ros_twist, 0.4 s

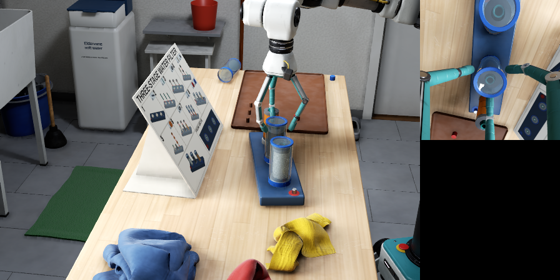R 597 70 960, 0 0 -100, 84 -54 0, 63, tips 0 -38 199, 33 19 199, -33 19 199. Base. Camera 1021 1438 1642, -16 -88 -46, -98 18 0

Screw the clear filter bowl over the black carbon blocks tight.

twist: {linear: {x: -0.001, y: -0.002, z: 0.001}, angular: {x: 0.00, y: 0.00, z: 0.01}}
gripper: {position: 0.064}
thumb: {thumb_x: 0.000, thumb_y: 0.000, thumb_z: 0.000}
index: {index_x: 0.000, index_y: 0.000, index_z: 0.000}
middle: {middle_x: 0.000, middle_y: 0.000, middle_z: 0.000}
cmd_vel: {linear: {x: 0.000, y: 0.000}, angular: {z: 0.000}}
